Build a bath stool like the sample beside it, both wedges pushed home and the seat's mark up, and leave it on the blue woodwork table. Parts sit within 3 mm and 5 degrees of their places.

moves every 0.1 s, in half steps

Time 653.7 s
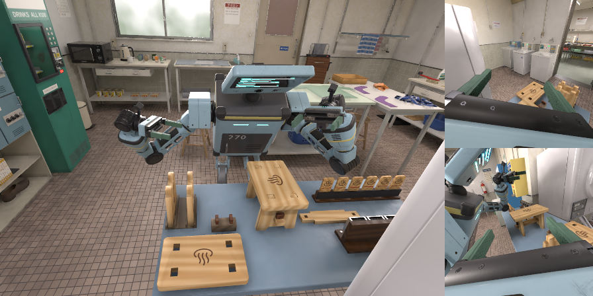C531 R458599448597507478478495403110e413661501 L573571409437507423426523563110e644635457

hold
R500496500 L500496500
R500486500e498486502 L500484502e506482504
R500472502e498472504 L500470502e510466508
R500460502498500500500e498460504 L500458502498500500500e510454508
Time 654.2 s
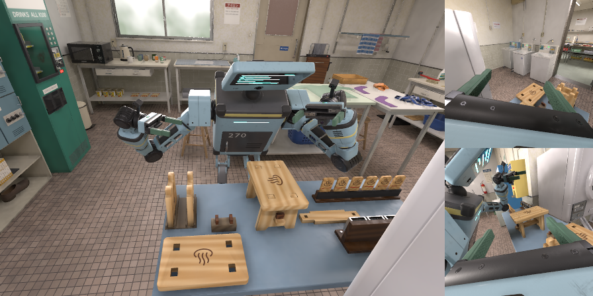C531 R458595449597507478478494403110e413657501 L573566410437507423426523563110e645631458

R500450500e494452500 L500450502e506446506
R500446500e494448498 L500446502e504444504
R500448502e496450498 L500448502e504446506
R500454502e500456502 L500454502e504452508
R500458500e502458502 L500456500e504454510
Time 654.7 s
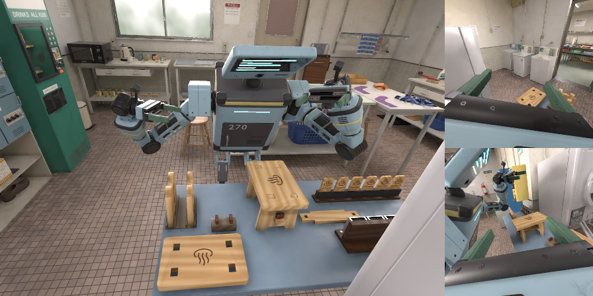C531 R458581449597506478478494403110e412644501 L573552410437507423426523563110e646616459

R500460500e502458504 L500458500e504456512
R500456500e500454504 L500454502498500500500e502452512
R500456500498500500500e502456504 L500456502e502454514
R500456500e502456504 L500458500e502454514
R500460500e504456506 L500460500e502456516
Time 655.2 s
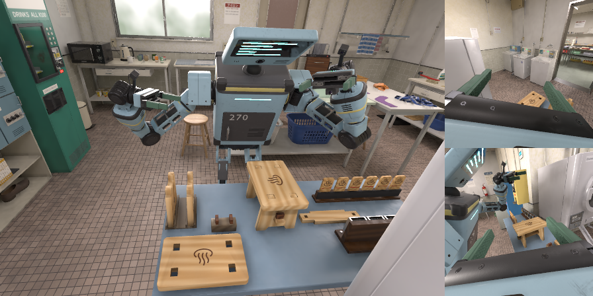C531 R458569449597506478478493403110e412632502 L573540410437506423426524563110e647604463

R500462500e504456508 L500462500e502456518
R500464500502500500500e504456510 L500466498e502458522
R500474498e508460514 L502476496502500500500e504464528
R500488496502500500500e506472514 L502490494502500500500e502478524
R500500496 L500506492504500500500
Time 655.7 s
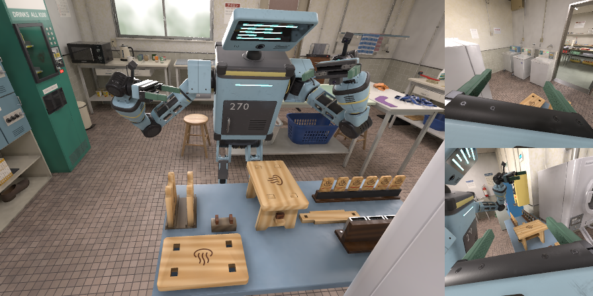C531 R458562448597506478479494402110e413621505 L573534410437507423426523563110e648594469

R500506498502500500500
R500498500
L500492504
hold
hold
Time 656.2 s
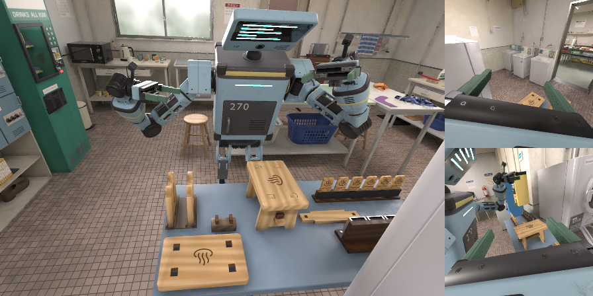C531 R459563448597506478479495402110e413622505 L573535409437508423426522563110e648594469

B499497500
B497494500
B495490500
B494487501
B493483501
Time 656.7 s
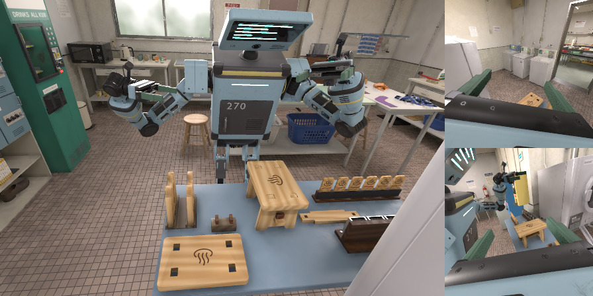C531 R454563450597506478479494402110e409622507 L568535411437508423426522563110e644594471

B491480501
B489477500
B488474501
B487472501
R498500500 B486469501
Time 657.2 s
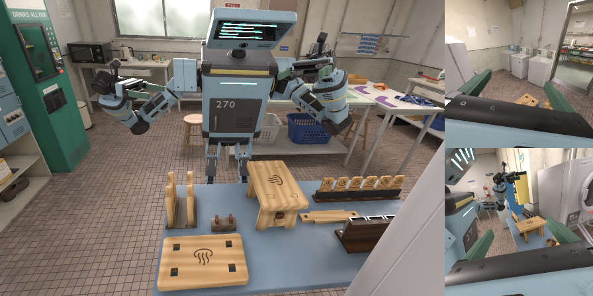C531 R440563455597506479479494402110e396622511 L555535417437508423425522563110e631594476

B485467501
B485466501
B484464501
B483463501
B482461502
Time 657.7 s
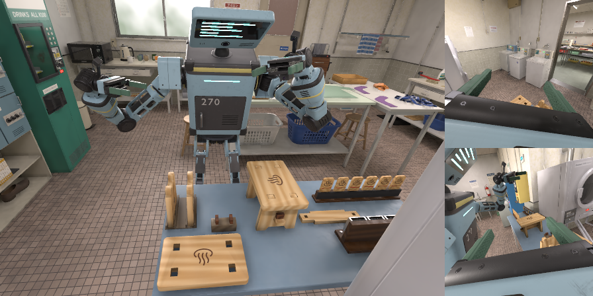C531 R421563462598506479479494402110e377622518 L535535424437508422425522563110e612594483

B482461502
B483461501
B483461501
B482461501
B482462501
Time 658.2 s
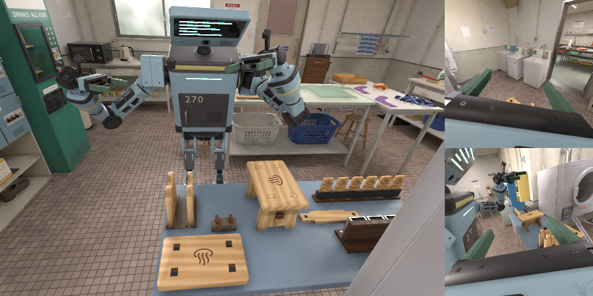C531 R399563469598506480480495402110e355622525 L514535432438508422425522562110e590594492

B483463501
B484465501
B485466501
B486468501
B487470501
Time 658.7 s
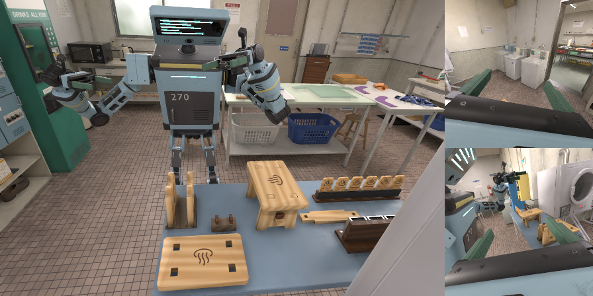C531 R380563476598506480480494402110e336622531 L495535439438508422425522562110e571594499

B488473501
B489476501
B490478501
B491481501
B493485501
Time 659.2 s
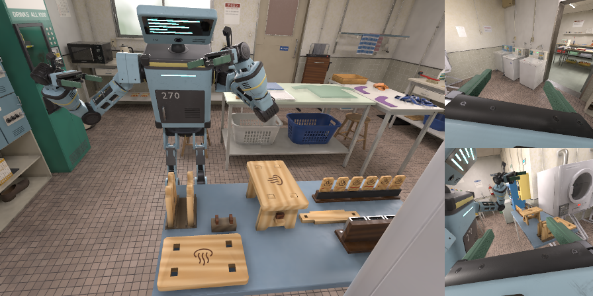C531 R368563480598506480481494402110e323622536 L483535444438508422424522562110e558594504

B495489500
B496492500
B498495500
hold
hold
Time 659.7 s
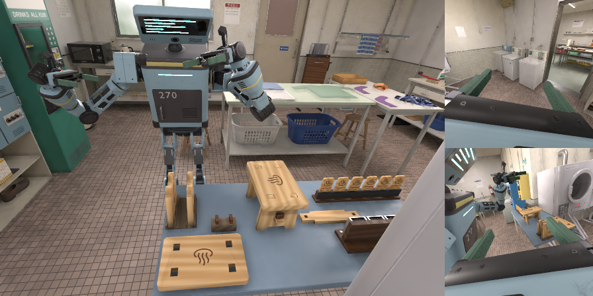C531 R365563481598506480481494402110e319622537 L480535445438508422424522561110e554594506

hold
hold
hold
hold
hold
hold
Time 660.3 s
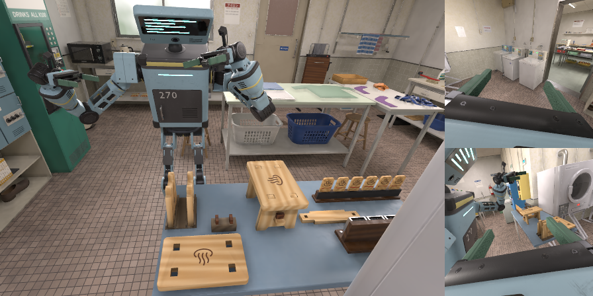C531 R365563481598506480481494402110e319622537 L480535444438508422424522562110e554594506

L510520500508496496500
L522546500516492490500
L536572500524488486500
L544590500530482484500
L552600502532478482500
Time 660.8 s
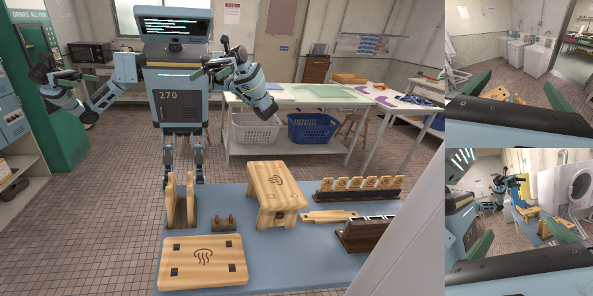C531 R365563481598506480481494402110e319622537 L487549444447526419421520558110e559595510

L554604504532478484500
L556602504532478486500
L556602506530476488493
L556600508526474490500
L558600510524474490490
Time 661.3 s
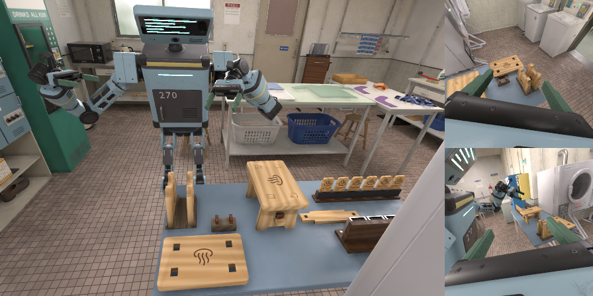C531 R365563481598506480481494402110e319622537 L502577446470554421412516544103e567599521

L560596510522474492500
L560596510520476494491
L560596512518476496500
L560592514514474498491
L560592514512474502500
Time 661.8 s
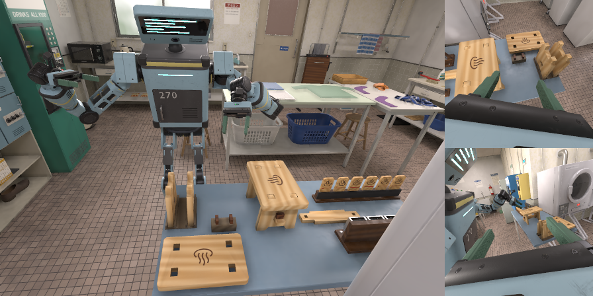C531 R365563481598506480481494402110e319622537 L518603449491568427404514525075e573604534

L560590514512476504491
L562590514510476504500
L564588514508476506491
L564586510504476508500
L566584506502476510500
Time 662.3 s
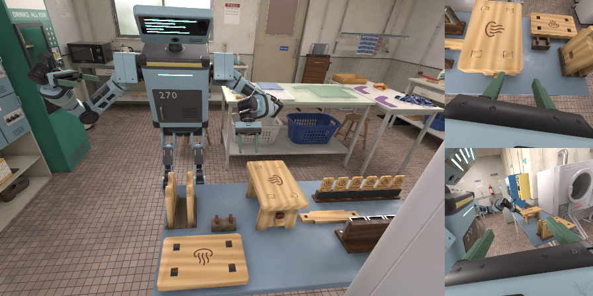C531 R365563481598506480481494402110e319622537 L535627452503574432400507504057e577607550

L566578498498480510500
L564570490494482508500
L552552488494488506500
L536532488494492504500
L518516492496496500500
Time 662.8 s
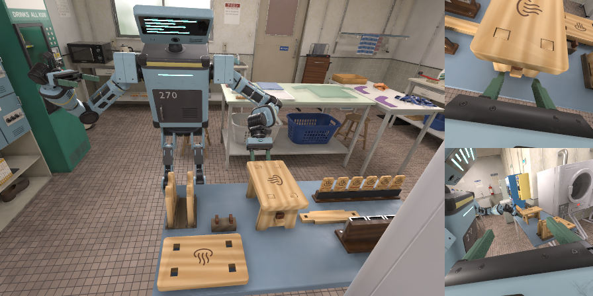C531 R365563481598506480481494402110e319622537 L550643450507571430401500490057e577609559

hold
L500500500
hold
L500502498500500500497
L500514494
L500528488
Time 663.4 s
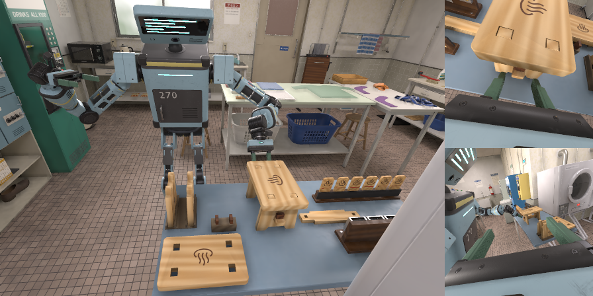C531 R365563481598506480481494402110e319622537 L551645449508571430401500489054e577610559

L500536484
L502538482
L502532480
L502526480500500500495
L500522482
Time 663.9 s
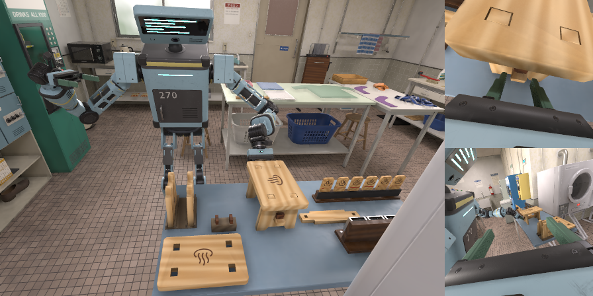C531 R365563481598506480481494402110e319622537 L551654444508571430401500489049e572616556

L502516484
L502510490
hold
hold
L500500502500500500460
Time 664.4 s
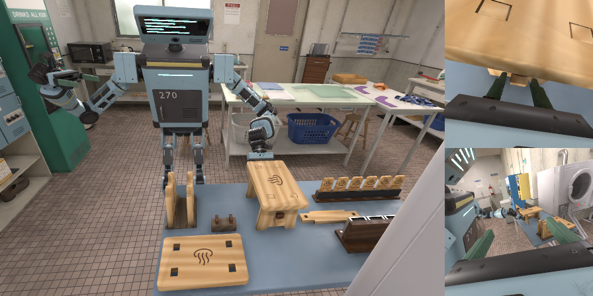C531 R365563481598506480481494402110e319622537 L551656442508571430401500489049e571617554

L500500500500500500460
L500500500500500500460
L498500500500500502466
hold
hold
L494498504
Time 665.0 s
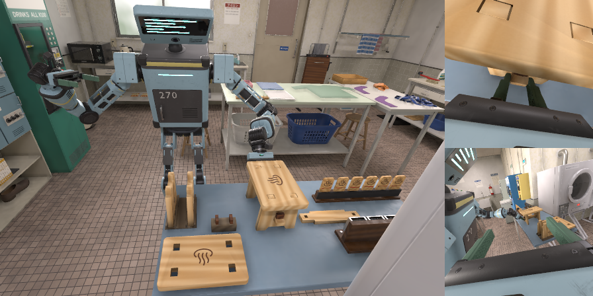C531 R365563481598506480481494402110e319622537 L551656442508571430401500489034e571617554

L488498508
L484498512500500500500
L482498514
L482498514
L484498512
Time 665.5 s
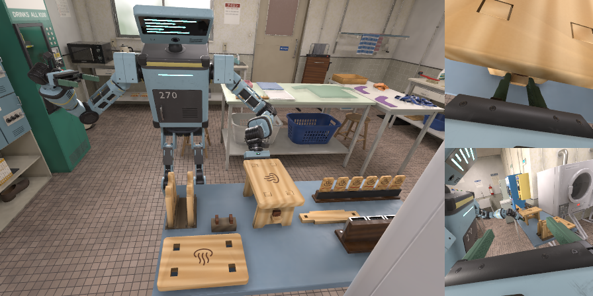C531 R365563481598506480481494402110e319622537 L548656445508571430401499487034e570618556

L484498512
L484498512
L484498512
L486498510
hold
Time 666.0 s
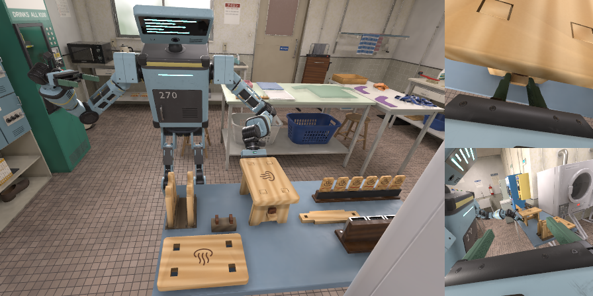C531 R365563481598506480481494402110e319622537 L544656448508571430401499488034e570619557

L496498502500502500516
L498498500
hold
L502500500500502498500
L502500502
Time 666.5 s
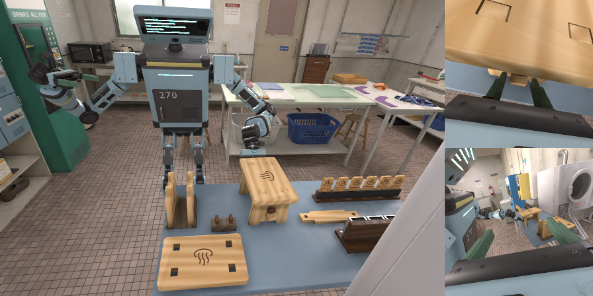C531 R365563481598506480481494402110e319622537 L544656448508571430401500489050e570619557

L500492508
L498482518e514482510
L496472526
L496468532
L496474528
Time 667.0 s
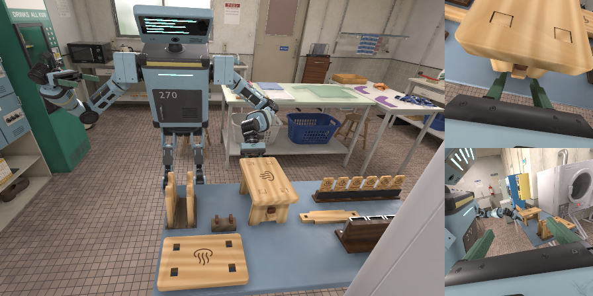C531 R365563481598506480481494402110e319621537 L543650454508571430401500489050e574615561

L498482518
L500492510
hold
hold
L500498498
L496500500500500502500
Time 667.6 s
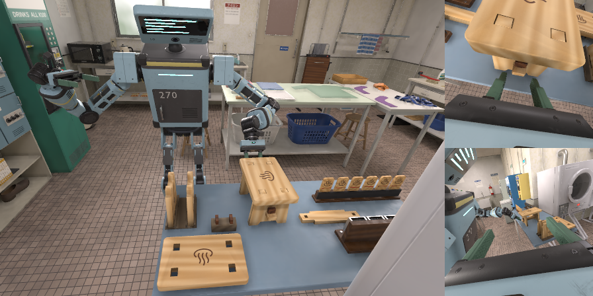C531 R365563481598506480481494402110e319622537 L543648456508571430401500489050e575613562

L478504504502504506500
L456510508504508510500
L428514510504512516500
L404516510506516522500
L392512500506522524500
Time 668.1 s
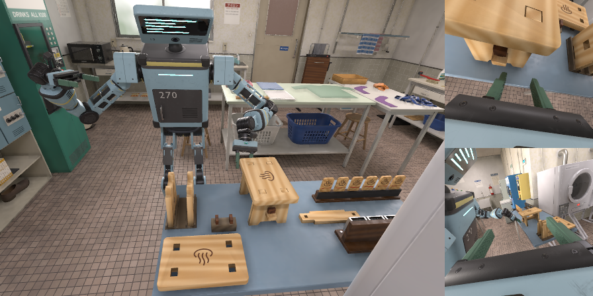C531 R365563481598506480481494402110e319621537 L528651458493574433401488497050e572617561

L390510488504526524500e474528464
L390506478502528524500
L392502472504530524500
L394494468506530524500
L398488464510530522500
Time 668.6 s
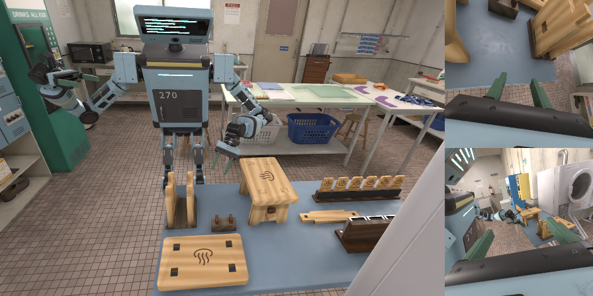C531 R365563481598506480481494402110e319622537 L499652452460571442408466521050e563625548

L406478456518528522500
L418466448526524520503
L436452444536516514500
L452442442542508508500
L468434444544496496500
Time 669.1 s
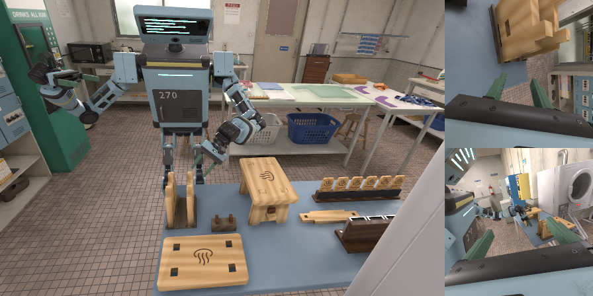C531 R365563481598506480481494402110e319621537 L479642439441575471419446525050e548621519

L478432446544486484504
L486434446534480470500
L490440448522478462500
L494448452508478458500
L498454454498482456500
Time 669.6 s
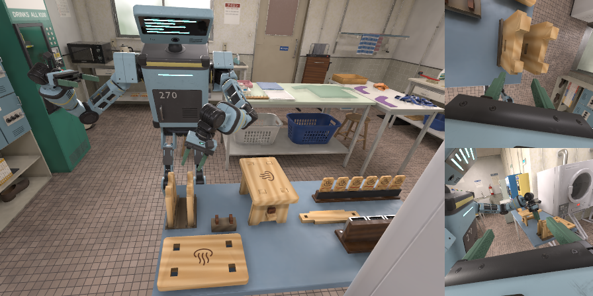C531 R365563481598506480481494402110e319621537 L475625424467593485406467497054e531599495

L500460458490486456500
L502466462486490458500
L502476472488494468500
L502482480492498478500
L502492490
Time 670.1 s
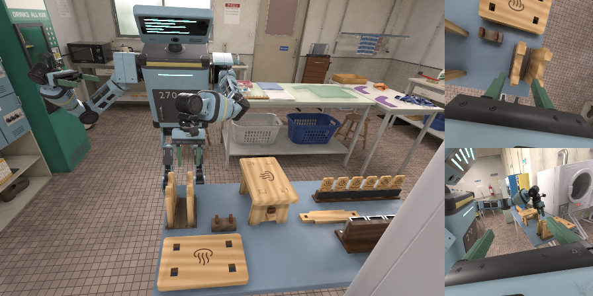C531 R365563481598506480481494402110e319622537 L475617416501597475400498491054e520586488

L502498496498500496500
L500500500
hold
hold
hold
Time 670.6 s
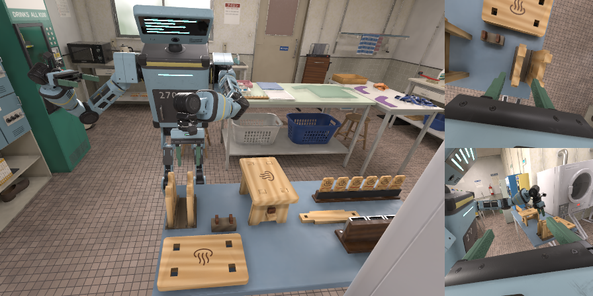C531 R365563481598506480481494402110e319622537 L475617415502597474400500491054e519585488

L502520496
L502538492
L502554486
L502560484500500502489
L502568484
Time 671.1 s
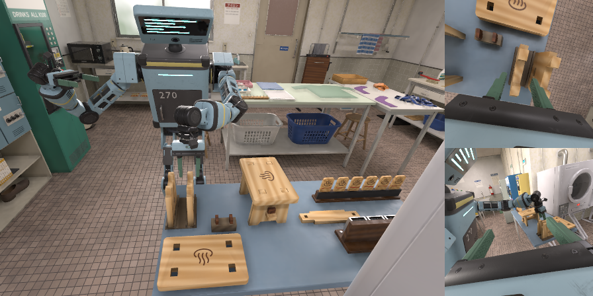C531 R365563481598506480481494402110e319622537 L476629412502597474400499491043e518589489

L502566484500500500492
L502558486
L500546488500500500494
L500538490
L502530492
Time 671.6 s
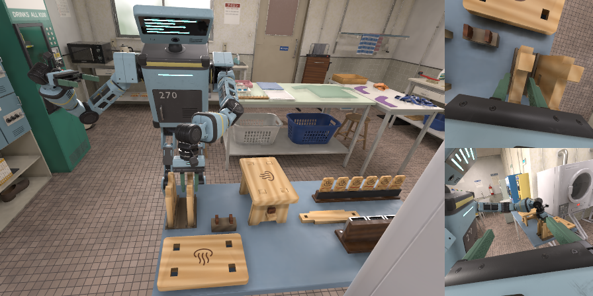C531 R365563481598506480481494402110e319622537 L476643409502597475400499491036e514593489

L500516494
L500504498
hold
L500500500500500500464
hold
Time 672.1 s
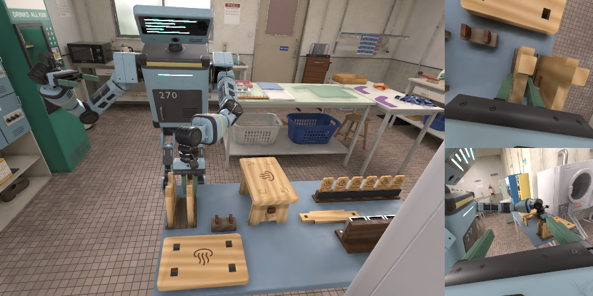C531 R365563481598506480481494402110e319622537 L476644408502597475400499491021e513594489

hold
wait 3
L500496500
L500480500
L500462500
L500450500
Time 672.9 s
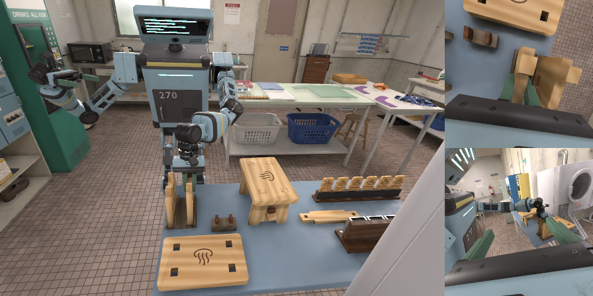C531 R365563481598506480481494402110e319622537 L476640408502597475400499491019e514592489

L500444502
L500428500
L502412500
L500400500
L500394500e492450490
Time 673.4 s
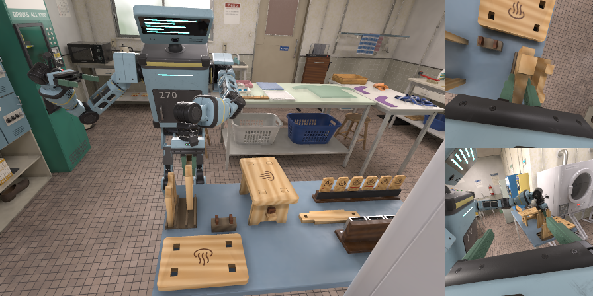C531 R365563481598506480481494402110e319622537 L476619408502597475400499491019e515582487

L500396502
L500404502
L500424500
L500450500
L500476500
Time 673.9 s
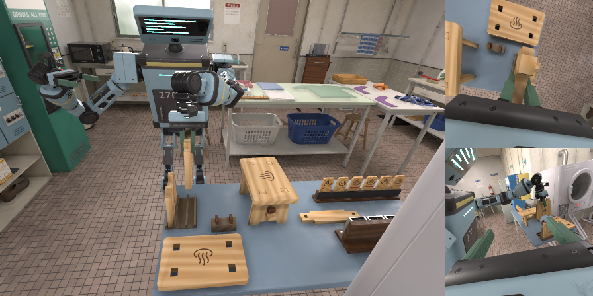C531 R365563481598506480481494402110e319622537 L476597408502597475400499491019e512570485

hold
hold
hold
B501502500
B502504500
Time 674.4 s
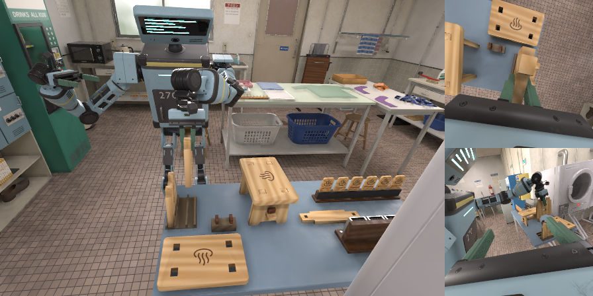C531 R365563481598506480481494402110e319622537 L476596408502597475400500491019e512569485

B504508500
B506511500
B507514500
B508517500
B510520500
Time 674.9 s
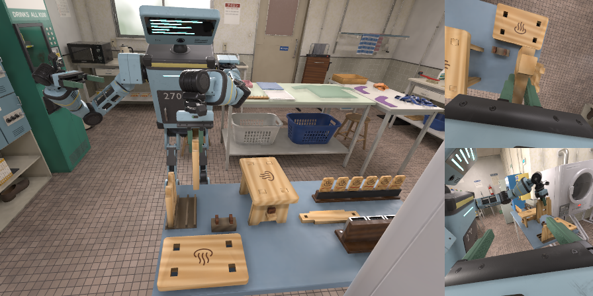C531 R373563478598506480481494402110e325622534 L484596405502597475400500491019e519569482

B511522500
B512525500
B514527500
B515529500
B516532500
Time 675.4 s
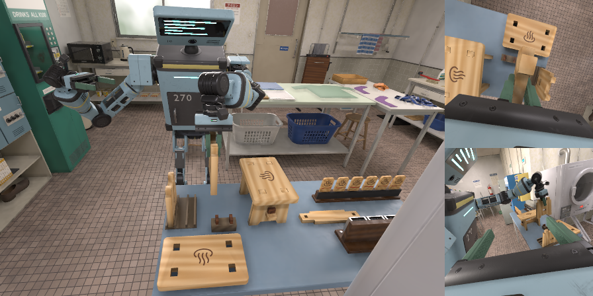C531 R388563472598506480481494402110e340622529 L499596399502597475400500491019e533569477

B517534500
B518535500
B518536500
B519537500
L500498500 B519539500
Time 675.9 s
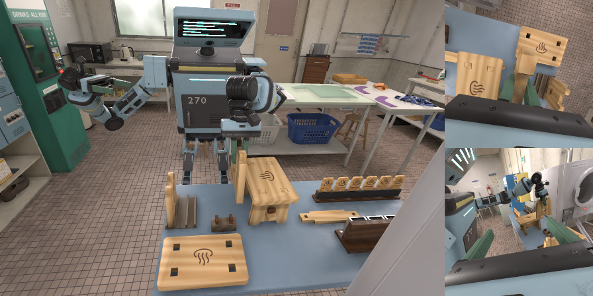C531 R408563464598506480481494402110e360622521 L519596391502597475400500491019e553569469

B520539500
B520540500
B520540500
B520539500
B520539500
